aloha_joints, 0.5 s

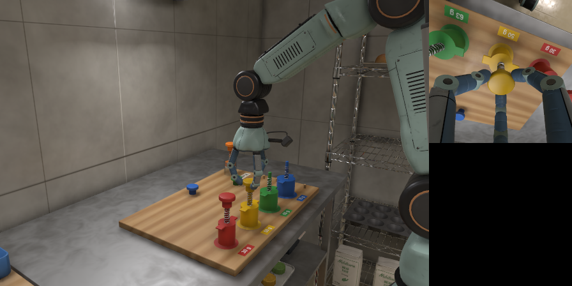R joints -3 0 114 -1 55 -80, 371 22 147, -1 0 -100, 10 99 0, 33, tips 0 -24 145, 22 13 146, -21 13 146. Torso joints 160. Base. Camera -92 721 477, 62 -74 -26, -76 -64 0
[-0.061, -0.007, 1.998, -0.017, 0.962, -1.400, 0.23, 0.000, -0.024, 0.145, 0.022, 0.013, 0.146, -0.021, 0.013, 0.146, 0.160, 0.000, 0.000, 0.000]

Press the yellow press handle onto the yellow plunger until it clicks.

[-0.062, -0.005, 1.998, -0.018, 0.961, -1.398, 0.37, 0.000, -0.033, 0.146, 0.029, 0.017, 0.146, -0.029, 0.017, 0.146, 0.160, 0.000, 0.000, 0.000]
